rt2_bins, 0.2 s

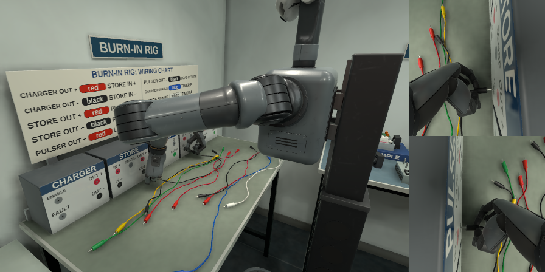R 568 -149 31, 44 45 -78, -41 -68 -61, 0, tips 15 35 107, 25 55 109, 6 45 63, -14 43 56. L 566 130 26, 46 -45 -77, 38 -68 62, 0, tips 15 -37 106, 25 -57 108, 6 -45 64, -14 -42 57. Base. Camera -53 717 495, 49 -80 -33, -85 -52 0

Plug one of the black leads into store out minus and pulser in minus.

0 128 128 128 128 128 128 255 128 128 128 128 128 128 128 128 128 128 128 128 131 128 128 128 128 128 255 128 128 128 128 128 128 128 128 128 128 128 128 128 128 128
